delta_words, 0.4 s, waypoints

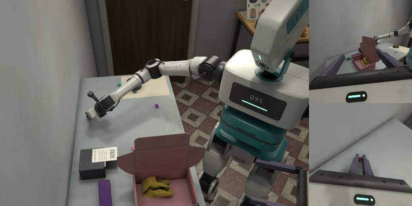R -359 1062 1075, -51 74 43, 65 0 76, 14. L 330 767 477, -93 12 36, 35 -6 93, 128. Base. Camera 1085, 0 67 74, 100 0 0

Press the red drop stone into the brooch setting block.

R up 21 near 1 tipaway 0 close 14 L right 0 B500500500
